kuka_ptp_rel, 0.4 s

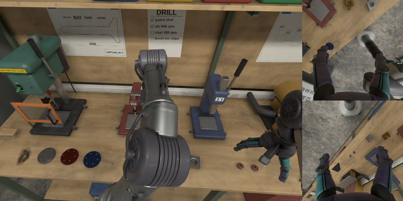R joints 143 -18 42 26 -14 -114 -53, 325 17 461, 0 0 -100, 0 100 0, 83, tips 0 -50 96, 8 49 97, -8 49 97. L joints 159 -15 -58 85 26 -95 37, 259 310 439, 0 0 -100, 0 -100 0, 83, tips 0 50 96, 8 -49 97, -8 -49 97. Torso joints 431. Camera 34 61 813, 47 53 -70, 75 -66 0

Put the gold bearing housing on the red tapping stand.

R: PTP_REL {A1 -0.29, A2 -0.19, A3 -0.07, A4 -0.54, A5 -0.05, A6 -0.22, A7 -0.07}
L: PTP_REL {A1 -1.33, A2 0.63, A3 0.44, A4 -0.11, A5 0.46, A6 1.61, A7 0.01}
